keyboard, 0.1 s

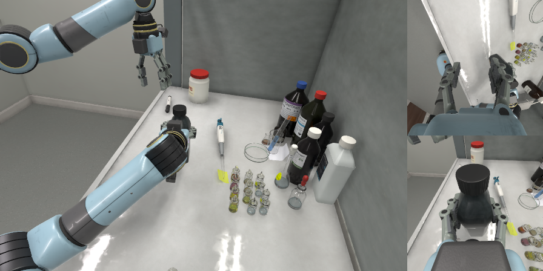R -42 416 590, 6 37 93, 100 -2 -6, 52. L -127 330 696, 12 99 -7, 91 -14 -38, 62. Camera 579, 4 59 80, 100 -6 0

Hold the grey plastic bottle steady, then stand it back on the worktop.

R> a16 f7 w14 q3 x6 L> d1 r1 s11 i1 e8 j1
